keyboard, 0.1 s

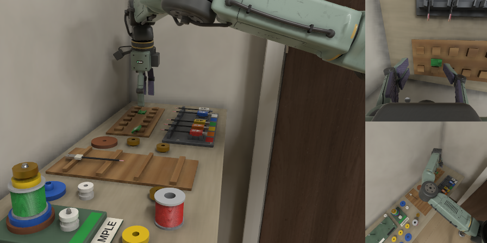R -109 221 933, 2 99 17, -9 17 -98, 80. Base. Camera 276, 1 30 95, 100 -4 0

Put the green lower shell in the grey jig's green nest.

> s1 k1
